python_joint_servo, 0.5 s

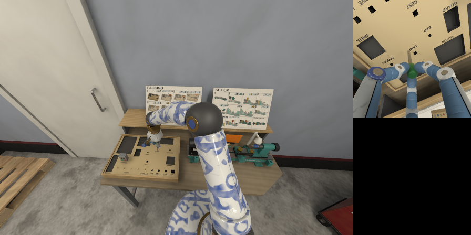R joints -23 35 20 97 -19 43 21, 475 321 169, 13 8 -99, 84 52 15, 12, tips 0 -14 146, 11 7 146, -13 7 146. Torso joints 580. Base. Head 4 42. Camera 23 157 811, 74 5 -67, 7 -100 0
arm.servo_j([-0.406, 0.616, 0.357, 1.689, -0.336, 0.743, 0.367])
arm.gripper.move(0.012)
arm.move_thumb(0.000, -0.014, 0.146)
arm.move_index(0.011, 0.007, 0.146)
arm.move_middle(-0.013, 0.007, 0.146)
torso.move(0.580)
base.move(0.000, 0.000, 0.000)
head.move(0.068, 0.733)

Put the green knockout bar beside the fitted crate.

arm.servo_j([-0.507, 0.796, 0.402, 1.430, -0.403, 0.838, 0.326])
arm.gripper.move(0.000)
arm.move_thumb(0.000, -0.002, 0.140)
arm.move_index(-0.005, -0.002, 0.136)
arm.move_middle(0.003, -0.002, 0.137)
